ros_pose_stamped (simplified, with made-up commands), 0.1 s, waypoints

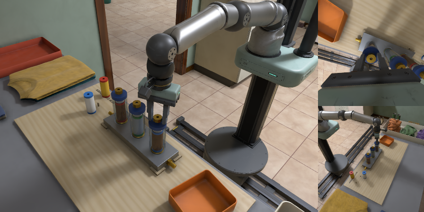R 781 38 185, 4 0 -100, 43 -90 2, 35. Base. Camera 1178 445 688, -55 -55 -63, -72 69 1
pose: {position: {x: 0.7812, y: 0.0382, z: 0.1849}, orientation: {x: 0.976, y: 0.218, z: 0.020, w: 0.005}}
gripper: {position: 0.0353}
base: {forward: 0.0000, left: 0.0000, turn_left: 0.000}

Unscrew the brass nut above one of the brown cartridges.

pose: {position: {x: 0.7804, y: 0.0380, z: 0.1854}, orientation: {x: 0.996, y: 0.090, z: 0.021, w: 0.002}}
